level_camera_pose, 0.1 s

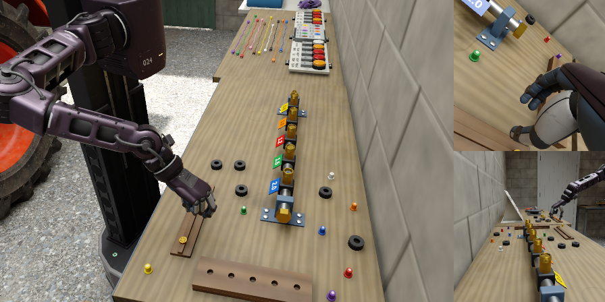R -64 569 539, 0 100 0, 95 0 -31, 29, tips 12 19 105, 20 60 106, 6 60 105, -8 34 56, -18 33 50. Base. Camera 1495, 0 60 80, 100 0 0
R484642385500600500595500469029t500500500i500500500m500500500r500500500l500500500 B500500500

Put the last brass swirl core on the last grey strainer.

R477645378500600500595500469029r500500499
